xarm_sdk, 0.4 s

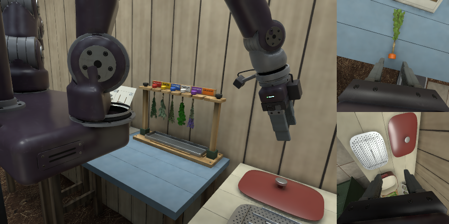R 363 -489 1121, 31 -31 -90, 95 0 32, 60. L 273 410 881, 42 3 -91, 8 -100 0, 48. Base. Camera -201 -537 1277, 79 56 -26, 59 -81 5
right.set_servo_cartesian([363.3, -489.0, 1120.9, 160.3, 16.9, 84.0])
right.set_gripper_position(542)
left.set_servo_cartesian([273.4, 410.4, 881.0, 179.8, -24.7, 4.5])
left.set_gripper_position(430)
base.move(0.0, 0.0, 0.0)

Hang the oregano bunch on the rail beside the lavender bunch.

right.set_servo_cartesian([363.2, -489.1, 1120.8, 160.3, 16.9, 84.0])
left.set_servo_cartesian([276.4, 412.0, 872.8, 179.8, -24.7, 4.5])
